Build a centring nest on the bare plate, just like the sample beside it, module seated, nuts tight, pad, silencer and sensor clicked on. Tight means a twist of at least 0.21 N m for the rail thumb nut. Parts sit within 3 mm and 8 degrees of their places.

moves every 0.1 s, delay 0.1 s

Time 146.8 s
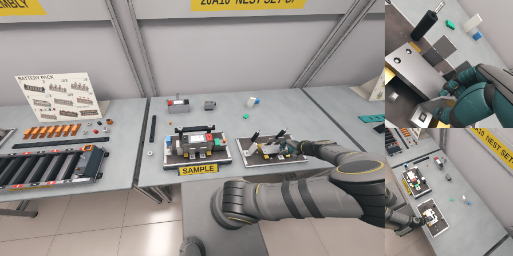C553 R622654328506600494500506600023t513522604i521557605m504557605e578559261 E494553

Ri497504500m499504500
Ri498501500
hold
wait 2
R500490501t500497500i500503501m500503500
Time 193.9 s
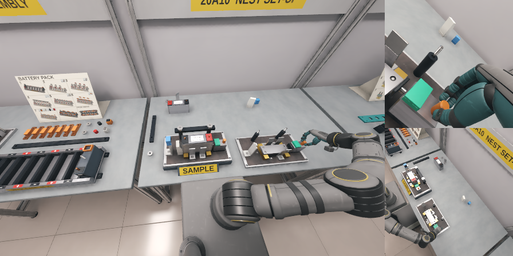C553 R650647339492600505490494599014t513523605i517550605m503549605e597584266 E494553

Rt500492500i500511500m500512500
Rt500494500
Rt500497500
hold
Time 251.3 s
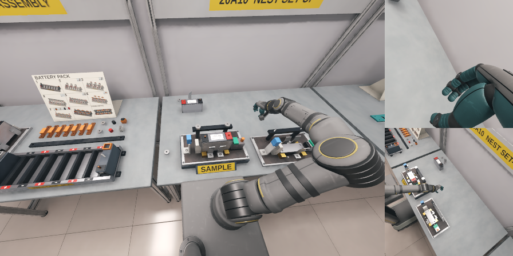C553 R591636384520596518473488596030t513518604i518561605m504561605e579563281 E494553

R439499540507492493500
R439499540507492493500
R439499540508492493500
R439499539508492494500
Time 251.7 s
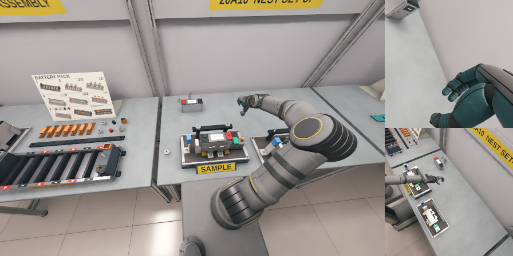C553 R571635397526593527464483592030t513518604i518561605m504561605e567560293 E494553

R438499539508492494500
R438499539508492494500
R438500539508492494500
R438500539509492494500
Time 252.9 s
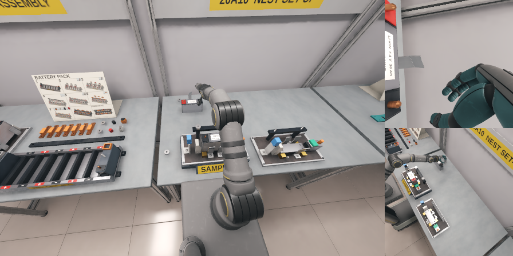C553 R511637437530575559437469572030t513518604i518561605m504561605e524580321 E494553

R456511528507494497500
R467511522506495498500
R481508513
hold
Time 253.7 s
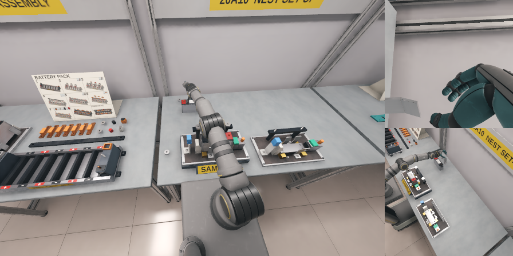C553 R495640447528569567431466564030t513518604i518561605m504561605e519597326 E494553

hold
hold
R503500499
hold
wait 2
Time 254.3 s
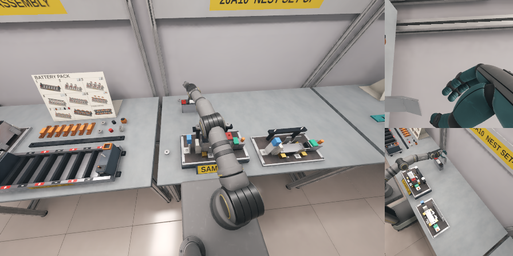C553 R496641447528569567431466564030t513518604i518561605m504561605e520597326 E494553

hold
R500505501
R500512502
R500521502
R500526501
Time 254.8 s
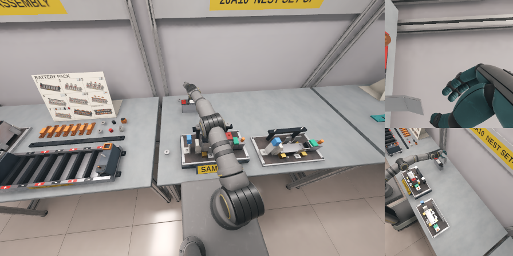C553 R496643448528569567431466564030t513518604i518561605m504561605e519600327 E494553

R500525500
R500521500
R501513500
hold
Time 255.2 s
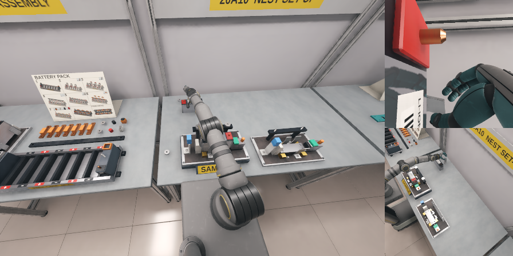C553 R495651448528569567431466564030t513518604i518561605m504561605e519605327 E494553

hold
hold
hold
Rt500509501i501495501m499495501
hold
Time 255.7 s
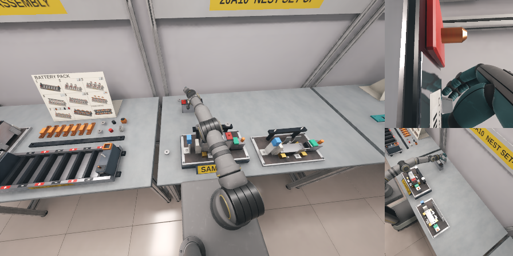C553 R495652448528569567431466564030t513518604i518561605m504561605e519606327 E494553

Rt500509500m500495501
Rt501512499i500493500m500495501
Rt501511498i499493499m500494500
Rt501508499i499492499m500493500
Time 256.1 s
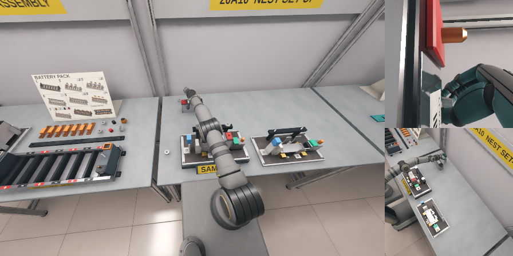C553 R496652448528569567431466564011t514530605i519554606m503554607e519605327 E494553

Ri499491498m500493499
Ri499492498m500495499
Rt500503499i499490496m501495498
Rt500506498i499489496m501494498
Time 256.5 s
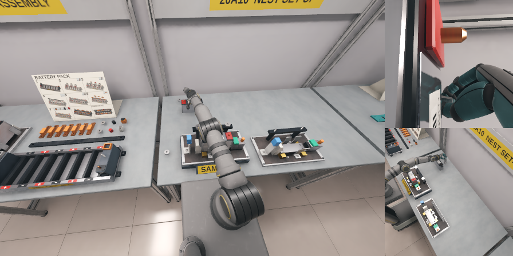C553 R495652448528569567431466564001t514534604i517546605m503548606e519605327 E494553

Rt500508496i500489495m501493497
Rt500511496
Rt500513495i500490495m500495497
Rt500517493i498490495
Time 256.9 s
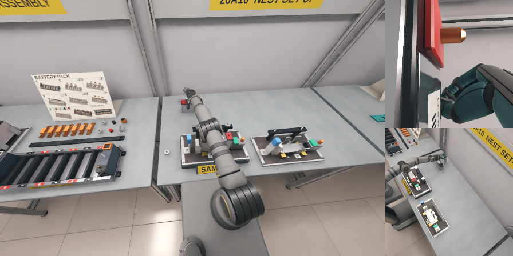C553 R495652448528569567431466564000t514532604i519544604m504545605e519605327 E494553

R502495499500501500500
R504485498
R508471495500501500500
R513457490500502500500
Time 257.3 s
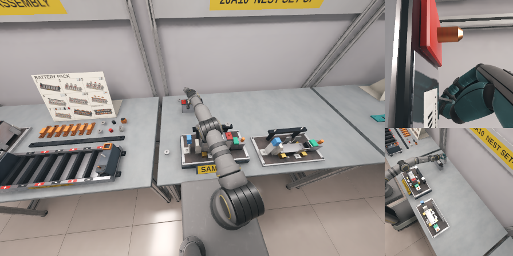C553 R496650447529569566432466565000t513533604i517544604m504545605e518601326 E494553

R519448485500503500500
R524442481500503500500
R523450482500503500500
R516468487
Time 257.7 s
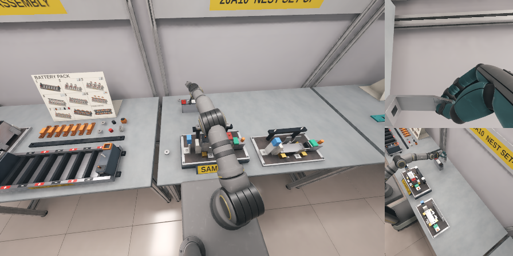C553 R502633443530569566434466566000t513533604i516544604m504545605e520582321 E494553

hold
hold
R501498500
hold
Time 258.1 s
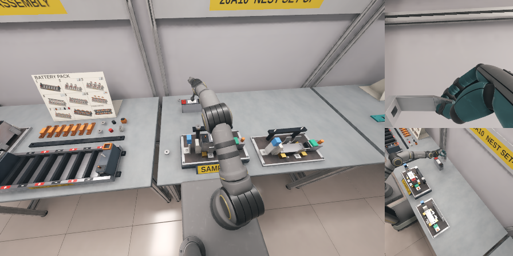C553 R505628440531569565434466567000t513533604i516544604m504545605e520579319 E494553

R504497498
R517490488500502500500
R533483475500505500500
R546483464500506500500
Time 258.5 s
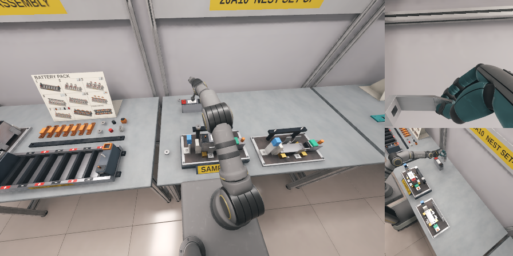C553 R508627439532569565435466568000t513533604i516544604m504545605e521574316 E494553

R553488458499507500500
R556494456499508500500
R556497455499508500500
R556498454499508500500
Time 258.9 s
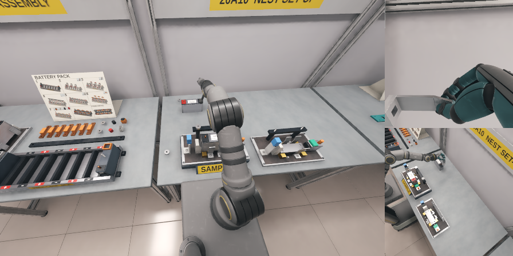C553 R524623426537569562441466573000t513533604i516544604m504545605e524562307 E494553

R556499454499508500500
R556499454499509500500
R556499453499509500500
R555498453498508500500
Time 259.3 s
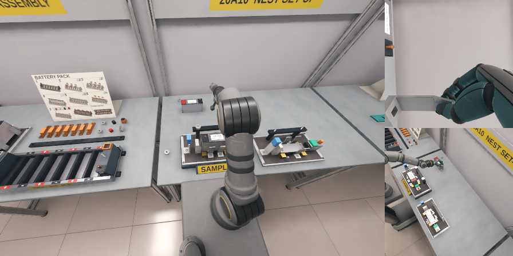C553 R542622410542569559447466578000t513533604i516544604m504545605e529554297 E494553

R555498453498508500500
R554499452498508500500
R554499452499508500500
R554499452499508500500
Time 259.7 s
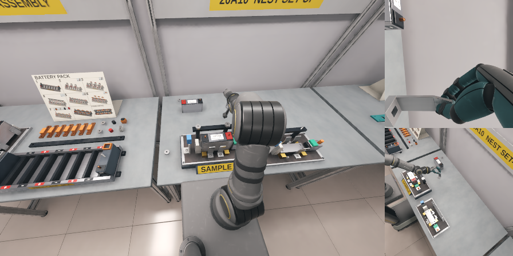C553 R560622395547570554455467583000t513533604i516544604m504545605e535549287 E494553

R553499452499508500500
R553499452499509500500
R552499452499508500500
R552498452499508500500
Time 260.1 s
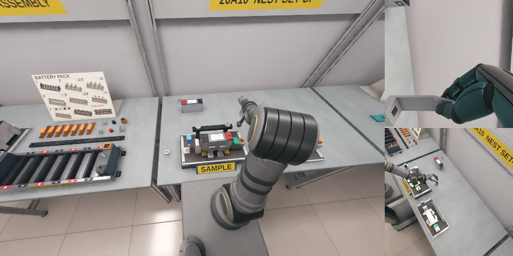C553 R578622379552570549462468587000t513533604i516544604m504545605e540546278 E494553

R552498451499508500500
R551498451499508500500
R551498451499508500500
R550499451498509500500
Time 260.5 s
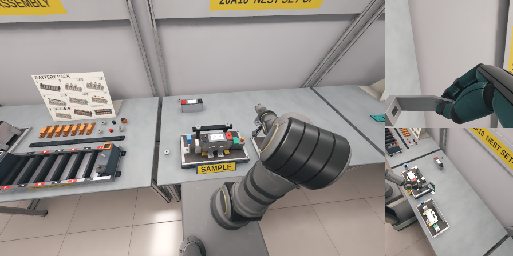C553 R595621362556571544470468590000t513533604i516544604m504545605e542545270 E494553

R550499451499509500500
R550499451499509500500
R550499450499508500500
R550502451499508500500
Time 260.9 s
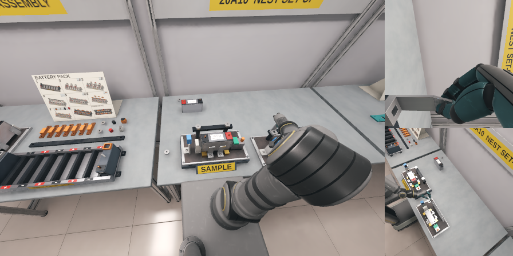C553 R612621346560571537479469593000t513533604i516544604m504545605e544545267 E494553

R548508452499508500500
R540522460498507500500e514507541
R531534469498506500500e519514555
R521538479e521518555
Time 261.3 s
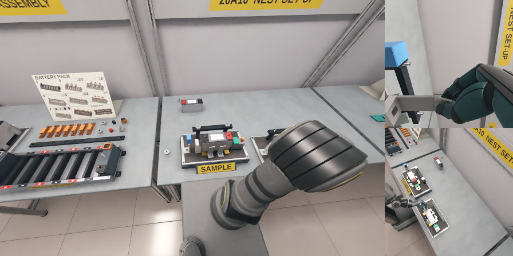C553 R627625331562572532487470594000t513533604i516544604m504545605e547547278 E494553

R515534486e521519544
R508522492500502500500
hold
R501504499
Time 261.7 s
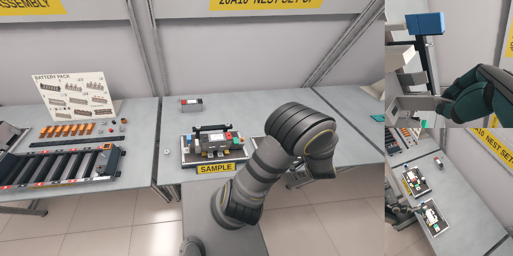C553 R632635326563572529489471595000t513533604i516544604m504545605e553552289 E494553

hold
hold
hold
hold
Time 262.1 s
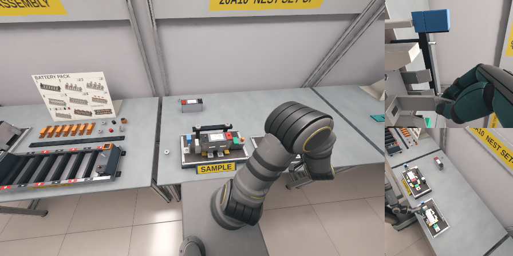C553 R632636326563572529490470595000t513533604i516544604m504545605e553552290 E494553

R499499501
R498499502
hold
hold
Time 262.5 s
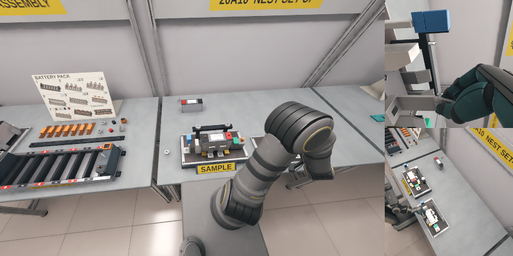C553 R632636326563572529490470595000t513533604i516544604m504545605e553552289 E494553

hold
R501499503499500499500
R502500504
R502503504499501499500
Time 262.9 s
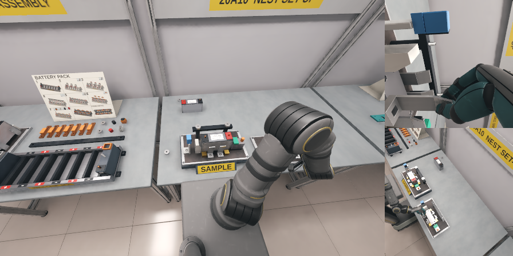C553 R632636327564572529490471595000t513533604i516544604m504545605e553552290 E494553

R501507503
R500513502
R500517501
R500517500
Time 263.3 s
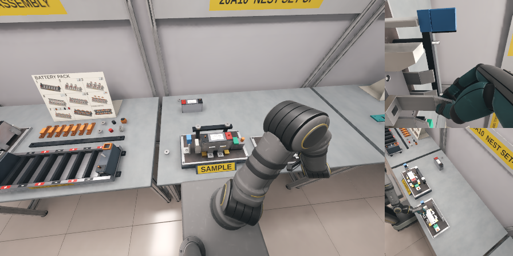C553 R632639327564571528491472595000t513533604i516544604m504545605e554554293 E494553

R500514500
R499511501
R499509502
R499507503
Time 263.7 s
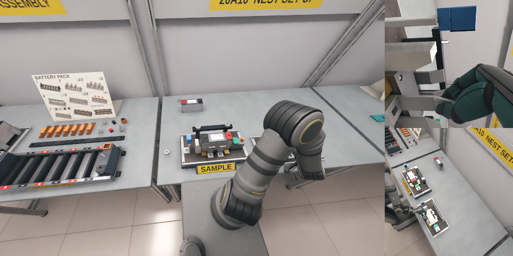C553 R632644327564571528491471595000t513533604i516544604m504545605e556556296 E494553

R500507502
R500506501
R500506500
R500507500
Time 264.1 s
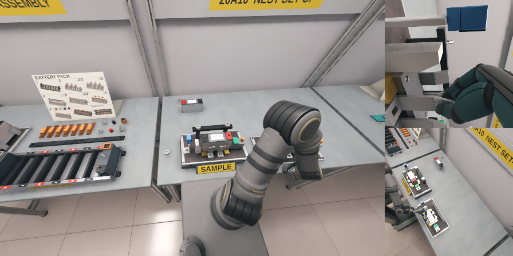C553 R632646328564571528491472595000t513533604i516544604m504545605e558558298 E494553

R500508500
R500506501
hold
hold
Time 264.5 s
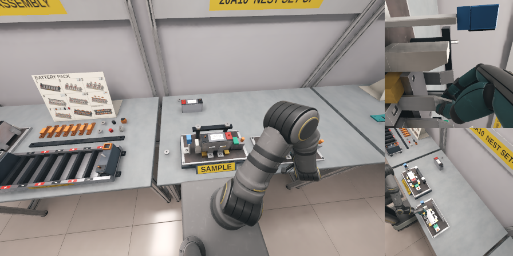C553 R632648328564571528491471595000t513533604i516544604m504545605e559559300 E494553

hold
Rt499502500i500495498m500500501
R500501500t501500500i500499500m500499500
Rt500499500i500501500m500501500
R500501500t500499499i500502500m500502499
Rt500498499i500502499m500502499
Rt500497500i500503500m500503500
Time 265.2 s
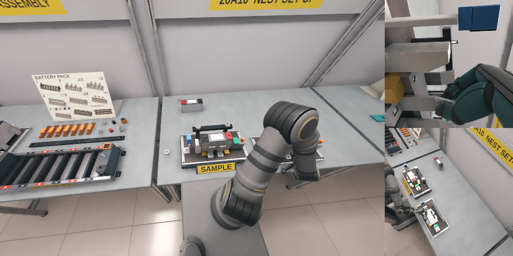C553 R632648328564571528491472595003t512531604i516547604m504547605e559559300 E494553

Rt500492500i500510500m500510500
Rt500488500i501514501m500513500
Rt500490500i501511501m500511500
hold
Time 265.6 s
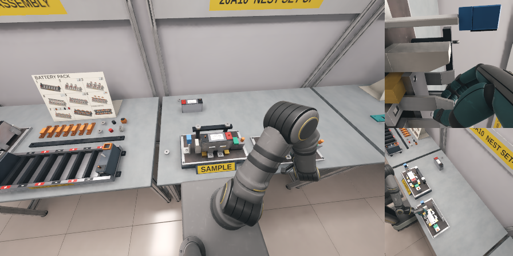C553 R632648328564571528491472595026t512521604i517559605m504559605e559559300 E494553

hold
hold
Ri500501500
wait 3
R500490500t500493500i500506500m500506500
R500478501t500488500i500512500m500512500
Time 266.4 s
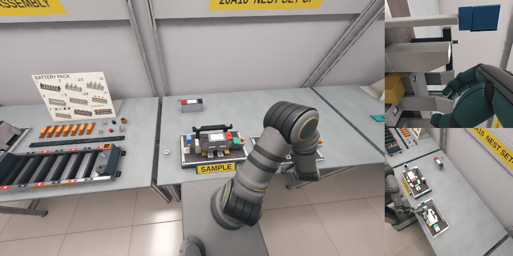C553 R632648328564571528491472595031t512518604i517561605m503561605e559559299 E494553

R498463503t500484500i500515500m500516500
R493453506499499501500
R480455517498499504500
R467462527497499506500
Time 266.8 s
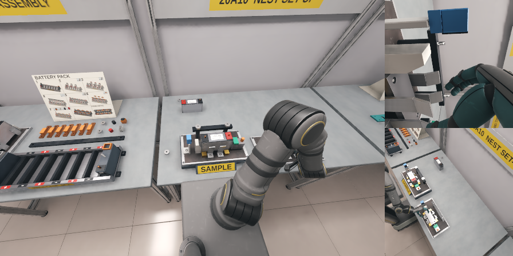C553 R631637329564572528490472596061t512503604i517576605m503577605e550550287 E494553

R456471536497499508500
R451476540496499508500
R449482543496498509500
R447489543496498509500
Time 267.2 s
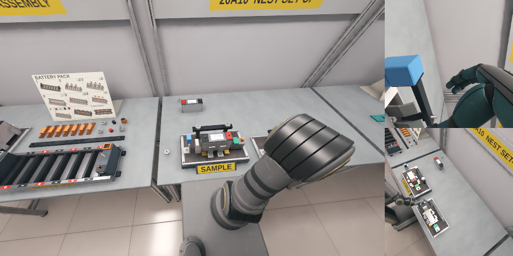C553 R617627340557578525492475596064t512501604i517577605m503578605e544545269 E494553

R446496544496498509500
R446501544496499509500
R446505544496499509500
R446507543496498509500
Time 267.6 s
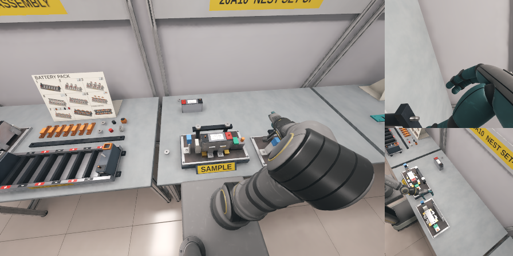C553 R599626354549585522492479597064t512501604i517577605m503578605e542545268 E494553

R445508543496498509500
R446508541496498508500
R454507535497499507500
R464506528498499506500
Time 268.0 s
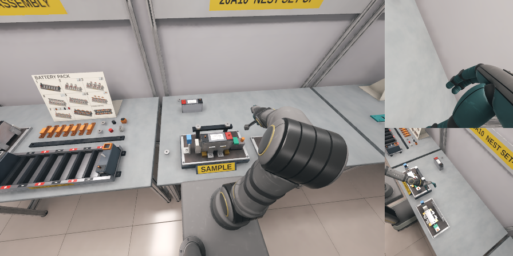C553 R581628368540590519493483598064t512501604i517577605m503578605e539546276 E494553

R471504522498499505500e501503513
R475503520498499504500e508503510
R470504524498499505500e513504512
R460505531497499506500e512506519
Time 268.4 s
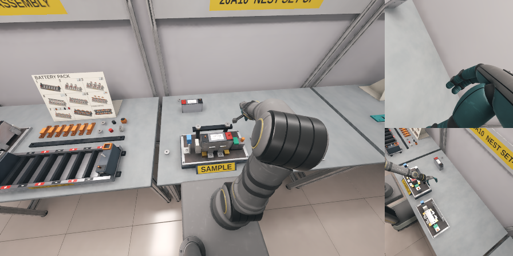C553 R571630375535592516493485599064t512501604i517577605m503578605e541547280 E494553

R450506537497498508500
R445506540496498509500
R443507540496498509500
R443507540496498509500
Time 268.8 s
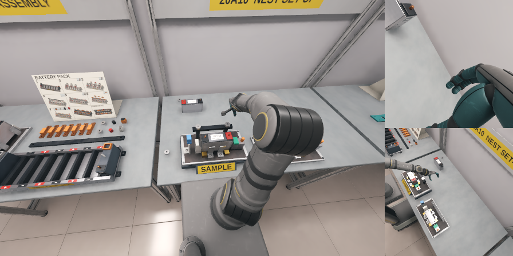C553 R555632387527595513493488599064t512501604i517577605m503578605e544550289 E494553

R443508539496498509500
R443508539496498508500
R443508539496498508500
R443508538496498508500
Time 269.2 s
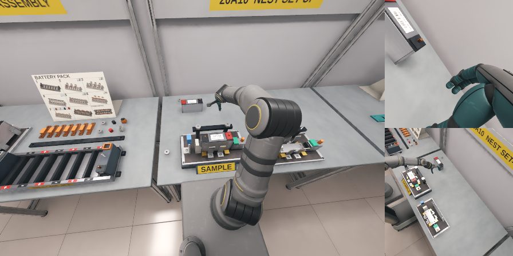C553 R536635400518598508492493599064t512501604i517577605m503578605e544557302 E494553

R443508538496499509500
R442508537497499509500
R444508536497499508500
R447508534497498507500
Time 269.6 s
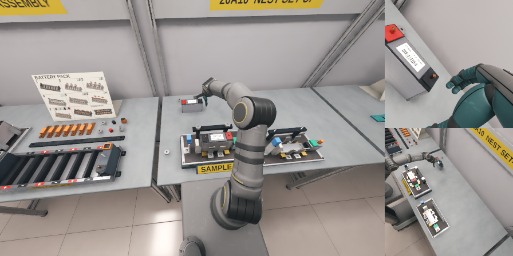C553 R516638412508600503491497600064t512501604i517577605m503578605e540569315 E494553

R455508529497499506500
R463508524498499505500
R475506516499499504500
hold
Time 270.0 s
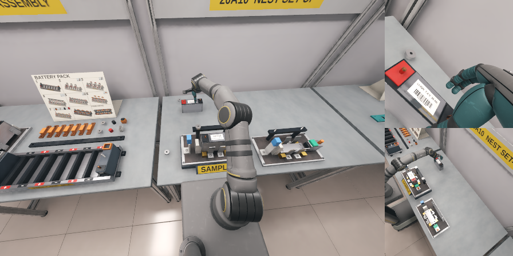C553 R501640421501600500490501599064t512501604i517577605m503578605e533582323 E494553

hold
hold
hold
R501500500
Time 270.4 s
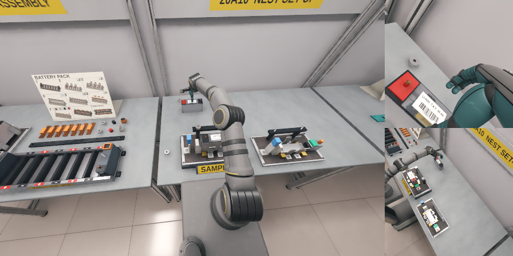C553 R499641422500600500489500599064t512501604i517577605m503578605e532584324 E494553

hold
hold
R502500499
hold
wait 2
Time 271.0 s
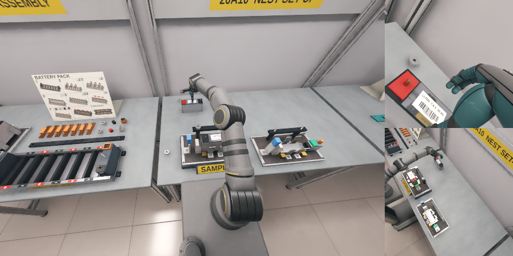C553 R499641422500600500489500599064t512501604i517577605m503578605e532583324 E494553

R500500500
R500505501500501500500
R500512501
R501521501
R501528501
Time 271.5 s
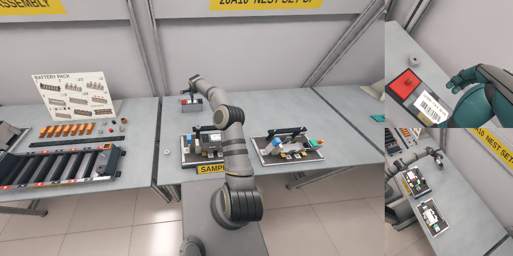C553 R499644423500600500490500599064t512501604i517577605m503578605e532585324 E494553

R501528500
R501523500
R501515500
hold
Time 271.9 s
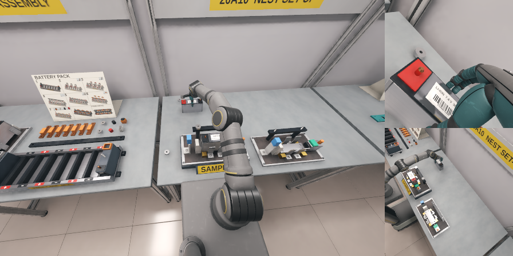C553 R499653423500600500490500599064t512501604i517577605m503578605e531587326 E494553

R500502500
hold
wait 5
R500499500t500507500i500494500m500495500
hold
